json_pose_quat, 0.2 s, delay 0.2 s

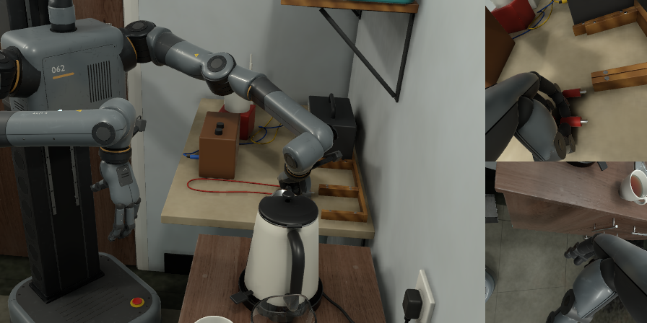R 503 -170 105, -55 -18 -82, 83 4 -56, 96, tips 17 -13 122, 29 106 124, 6 107 124, -18 107 121. L 656 306 -1, 21 15 -97, 90 -41 13, 0, tips 16 -34 107, 25 -55 108, 6 -45 64, -13 -42 57. Base. Camera 1423 -713 798, -61 63 -48, 70 72 5
{"right": {"position": [0.503, -0.170, 0.105], "rotation": [0.148, -0.642, -0.704, 0.264], "gripper": 0.096, "thumb": [0.017, -0.013, 0.122], "index": [0.029, 0.106, 0.124], "middle": [0.006, 0.107, 0.124], "ring": [-0.018, 0.107, 0.121]}, "left": {"position": [0.656, 0.306, -0.001], "rotation": [0.005, -0.831, -0.542, -0.127], "gripper": 0.000, "thumb": [0.016, -0.034, 0.107], "index": [0.025, -0.055, 0.108], "middle": [0.006, -0.045, 0.064], "ring": [-0.013, -0.042, 0.057]}, "base": [0.000, 0.000, 0.000]}

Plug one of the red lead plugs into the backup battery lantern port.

{"right": {"ring": [-0.018, 0.107, 0.122]}, "left": {"position": [0.631, 0.321, 0.028], "rotation": [0.010, -0.830, -0.543, -0.126], "thumb": [0.019, -0.043, 0.103], "index": [0.024, -0.046, 0.104], "middle": [0.006, -0.045, 0.063], "ring": [-0.013, -0.043, 0.056]}, "base": [0.000, 0.000, -0.001]}
